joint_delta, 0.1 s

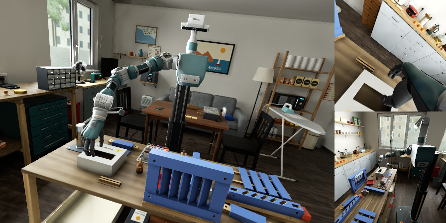R joints 49 55 -62 65 62 -48 23, 609 -425 118, -15 3 -99, 97 -20 -15, 54, tips 15 12 124, 24 81 126, 6 82 125, -10 40 66, -21 40 59. Torso joints 896. Base. Camera 1271 -149 546, -96 3 -29, -1 99 14

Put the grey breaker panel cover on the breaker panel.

R491491500486499513496501t500500500i500500500m500500500r500501499l500500500 B500500500
